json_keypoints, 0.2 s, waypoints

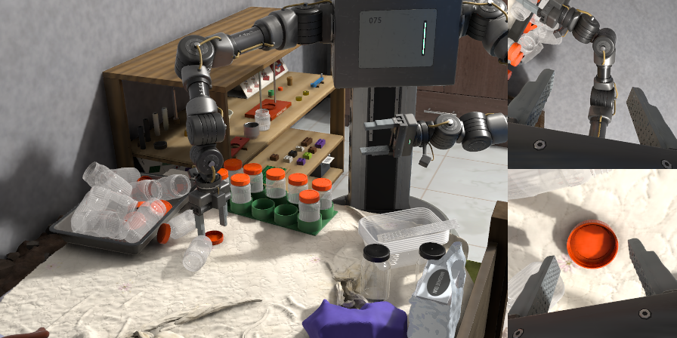R 494 -521 42, 0 0 -100, -77 63 0, 71. L 435 -110 267, 17 -99 0, 32 5 95, 76. Base. Camera 1943 -280 923, -90 -7 -44, -6 100 -5
{"right": {"points": [493.1, -521.2, 161.7, 528.8, -550.0, 41.8, 458.2, -492.4, 41.6]}, "left": {"points": [414.7, 8.3, 267.7, 450.6, -107.4, 312.8, 420.1, -112.5, 222.2]}, "base": [0.0, 0.0, 0.000]}

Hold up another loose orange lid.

{"right": {"points": [491.6, -521.1, 139.4, 527.6, -550.5, 19.8, 457.0, -492.9, 19.1]}, "left": {"points": [414.7, 8.3, 267.8, 450.6, -107.3, 312.8, 420.1, -112.4, 222.3]}}
